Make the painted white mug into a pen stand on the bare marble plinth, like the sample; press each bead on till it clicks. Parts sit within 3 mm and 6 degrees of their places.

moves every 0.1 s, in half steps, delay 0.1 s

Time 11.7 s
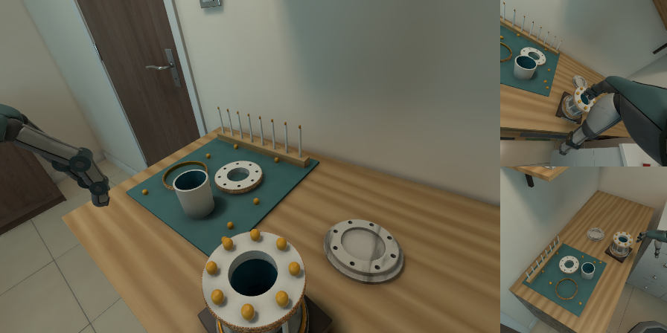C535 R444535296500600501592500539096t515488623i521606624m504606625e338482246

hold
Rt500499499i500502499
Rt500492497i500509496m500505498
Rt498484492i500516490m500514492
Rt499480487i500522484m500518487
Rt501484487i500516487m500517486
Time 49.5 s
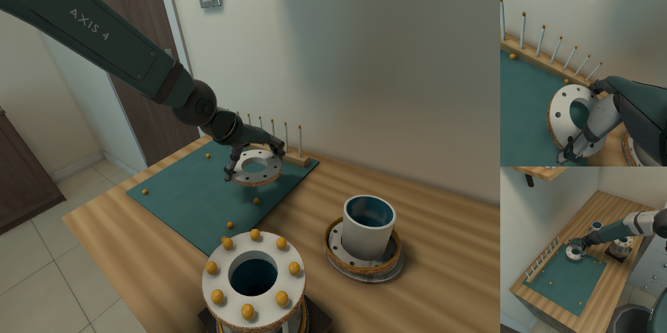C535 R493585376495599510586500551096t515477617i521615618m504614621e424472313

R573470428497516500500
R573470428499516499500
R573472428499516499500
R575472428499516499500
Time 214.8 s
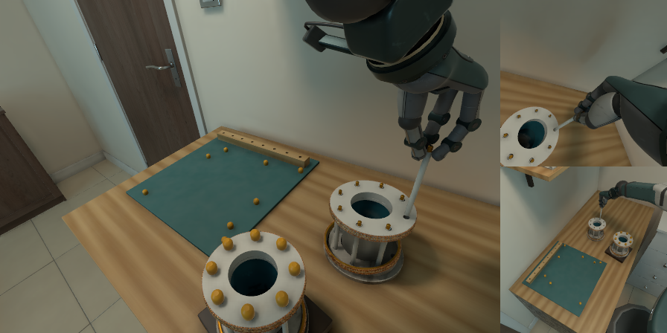C535 R549548322509600504597491523000t515539624i521550626m504555625e436472289

R500510500
hold
R500502500
R500500500
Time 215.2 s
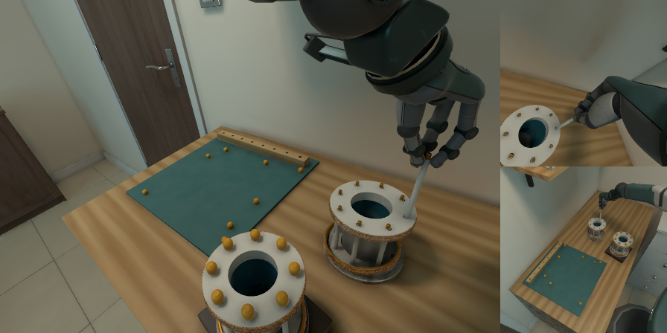C535 R549550322509600504597491523000t515539624i521550626m504555625e436472289

hold
R500504500
R500520500
R499542499
R499560499501502499500
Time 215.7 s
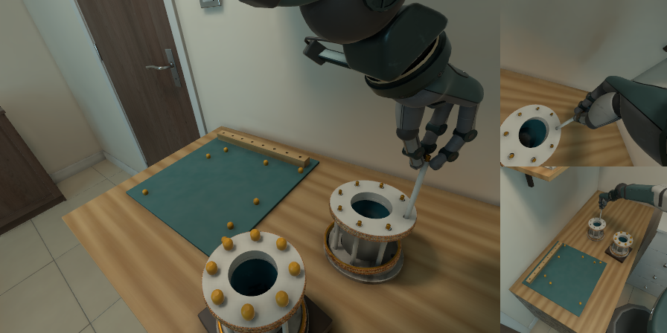C535 R549552322509600504597491523000t515539624i521550626m504555625e437473289

R499570501
R499564501500500500500
R500554500
R500536500
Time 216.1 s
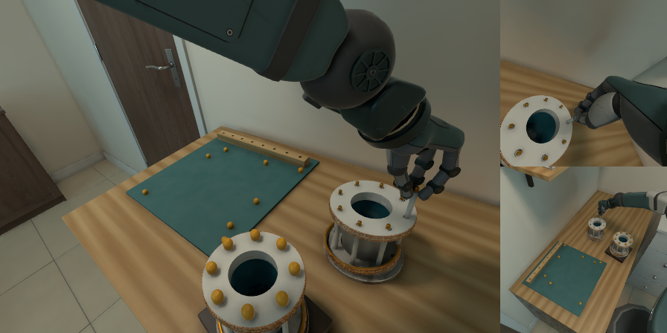C535 R549565322509600504597490523000t515539624i521550626m504555625e440477290

R499524499
R500516500
R500512500
R500510500
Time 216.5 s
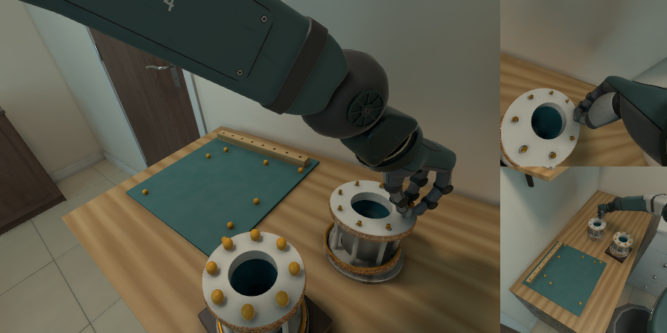C535 R549571322509600504597490523000t515539624i521550626m504555625e442479290

R499510501
R497506500
R497502500500498497500
R497500500
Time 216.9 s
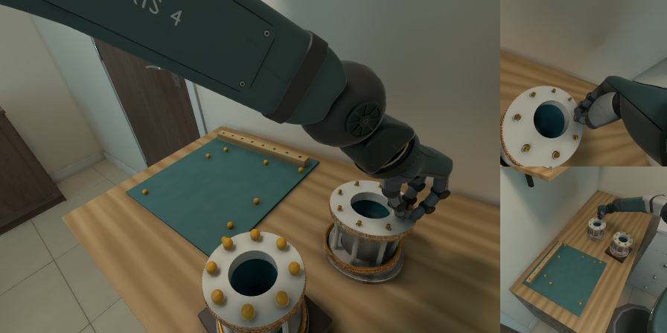C535 R548573322509600504597490523000t515539624i521550626m504555625e443480290

hold
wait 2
Rt500501500
Rt500499500m500499500
Rt500498500i500502500m500502500
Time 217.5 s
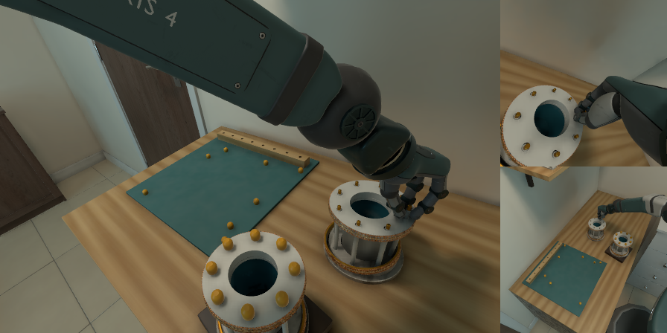C535 R548573322510599504597489524000t515539624i521550626m504555625e442479290

R500498500t500496500i500505500m500505500
Rt500489500i501517501m500511500
Rt500491500i500514500m500508500
Rt500495500i500508500
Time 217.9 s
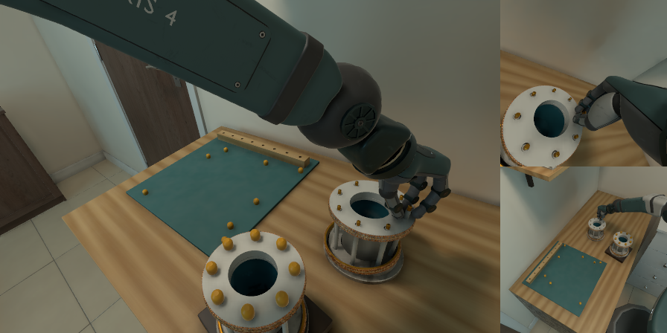C535 R548573322510599504597489524010t515534624i521557626m504560625e442479290

hold
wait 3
R500498500
hold
R500496500
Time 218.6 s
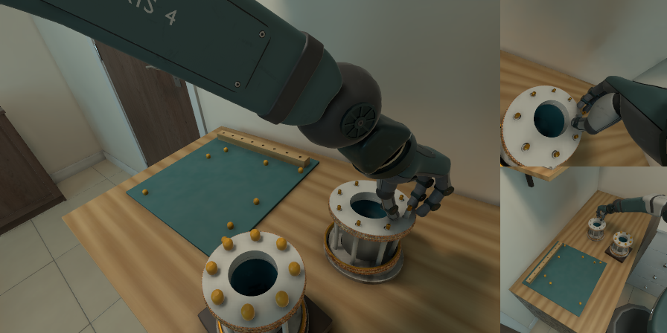C535 R548573322510599504597489524021t515528624i521565626m504565625e442479290

hold
hold
hold
R500500497500500500500t500505500i500494500m500495500
R502500496
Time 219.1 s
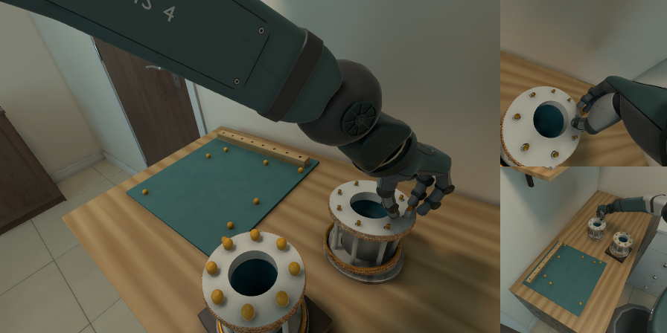C535 R548572322510599504597489524021t515528624i521565626m504565625e442479290

Rt500505500i500493500m500495500
Rt500504500i500493500m500495500
Rt500504500i500493500m500495500
Rt500504500i500493499m500495500
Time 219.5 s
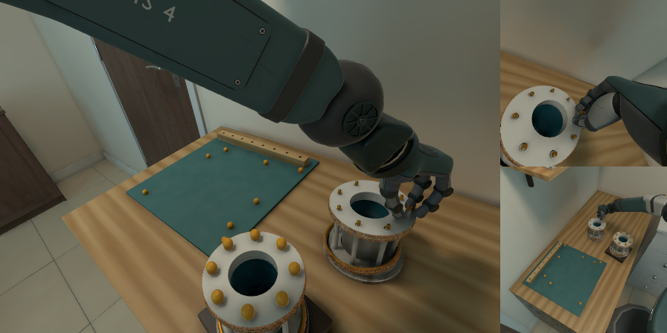C535 R548572321510599504597489523009t515534624i521557626m504559625e442479290

Rt500505500m500494500
Rt500505500
Rt500501499m500499499
Ri499498499
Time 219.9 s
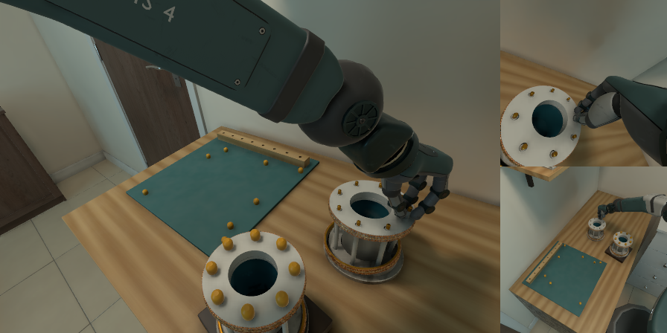C535 R548572321510599504597489523000t515538625i521551625m504553626e442479290

hold
Ri500499500
hold
hold
